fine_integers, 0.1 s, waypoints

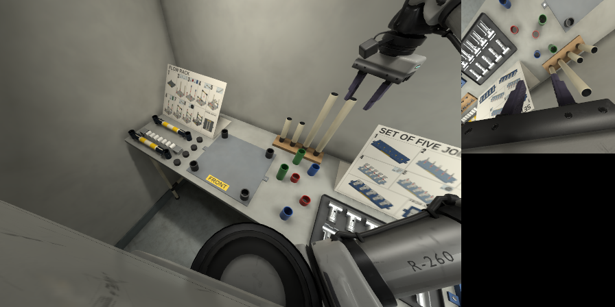R 726 -209 382, -1 0 -100, 68 74 0, 46. Base. Camera 243 23 621, 61 19 -77, 29 -96 0
72602,-20857,38239,-11364,-29215,-27,4637,0,0,0

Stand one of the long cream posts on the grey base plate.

83080,-23990,37842,-15092,-27573,25,4637,33,50,11
